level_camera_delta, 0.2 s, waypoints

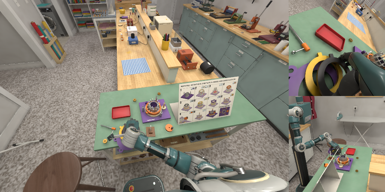R -91 701 279, -1 100 3, -10 -3 99, 96, tips 15 -14 121, 21 111 121, 4 110 124, -13 106 122, -28 103 103. Base. Head -10 50. Camera 731, 0 77 64, 100 0 0

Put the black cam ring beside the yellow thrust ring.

R500501498500500500498t498516503i499490503m501488502r500495501 B500500500 E500500
